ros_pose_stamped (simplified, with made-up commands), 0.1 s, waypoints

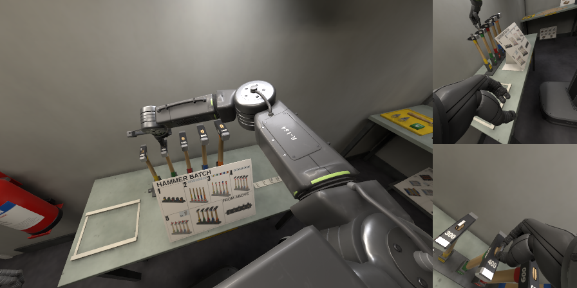R 627 -17 336, 0 2 -100, 98 -18 -1, 3, tips 13 27 104, 13 49 106, 6 38 53, -9 36 47, -18 35 43. L 341 443 236, -34 -18 -92, -57 82 4, 23, tips 13 -21 105, 20 -58 105, 5 -57 105, -8 -34 55, -18 -33 49. Base. Head -25 44. Camera 128 -32 761, 65 -31 -70, -43 -90 0
right_pose: {position: {x: 0.6274, y: -0.0172, z: 0.3364}, orientation: {x: -0.770, y: -0.638, z: -0.005, w: 0.009}}
right_gripper: {position: 0.0033}
right_thumb: {thumb_x: 0.0130, thumb_y: 0.0274, thumb_z: 0.1045}
right_index: {index_x: 0.0132, index_y: 0.0486, index_z: 0.1056}
right_middle: {middle_x: 0.0056, middle_y: 0.0379, middle_z: 0.0531}
right_ring: {ring_x: -0.0087, ring_y: 0.0358, ring_z: 0.0469}
right_little: {little_x: -0.0183, little_y: 0.0346, little_z: 0.0432}
left_pose: {position: {x: 0.3411, y: 0.4433, z: 0.2359}, orientation: {x: 0.296, y: -0.935, z: 0.037, w: 0.191}}
left_gripper: {position: 0.0234}
left_thumb: {thumb_x: 0.0128, thumb_y: -0.0214, thumb_z: 0.1047}
left_index: {index_x: 0.0196, index_y: -0.0575, index_z: 0.1054}
left_middle: {middle_x: 0.0052, middle_y: -0.0573, middle_z: 0.1053}
left_ring: {ring_x: -0.0084, ring_y: -0.0341, ring_z: 0.0550}
left_little: {little_x: -0.0182, little_y: -0.0334, little_z: 0.0494}
base: {forward: 0.0000, left: 0.0000, turn_left: 0.000}
head: {pan: -0.441, tilt: 0.769}

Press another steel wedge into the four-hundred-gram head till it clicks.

right_pose: {position: {x: 0.6267, y: -0.0166, z: 0.3300}, orientation: {x: -0.770, y: -0.638, z: -0.005, w: 0.009}}
right_gripper: {position: 0.0000}
right_thumb: {thumb_x: 0.0138, thumb_y: 0.0412, thumb_z: 0.1002}
right_index: {index_x: 0.0152, index_y: 0.0343, index_z: 0.1005}
right_middle: {middle_x: 0.0056, middle_y: 0.0379, middle_z: 0.0530}
right_ring: {ring_x: -0.0080, ring_y: 0.0351, ring_z: 0.0472}
right_little: {little_x: -0.0177, little_y: 0.0337, little_z: 0.0434}
left_pose: {position: {x: 0.3410, y: 0.4431, z: 0.2359}, orientation: {x: 0.295, y: -0.935, z: 0.039, w: 0.191}}
left_gripper: {position: 0.0242}
left_thumb: {thumb_x: 0.0127, thumb_y: -0.0215, thumb_z: 0.1047}
left_index: {index_x: 0.0196, index_y: -0.0577, index_z: 0.1054}
left_middle: {middle_x: 0.0052, middle_y: -0.0566, middle_z: 0.1052}
left_ring: {ring_x: -0.0085, ring_y: -0.0343, ring_z: 0.0549}
left_little: {little_x: -0.0184, little_y: -0.0335, little_z: 0.0480}
base: {forward: -0.0001, left: 0.0005, turn_left: 0.000}
head: {pan: -0.437, tilt: 0.770}
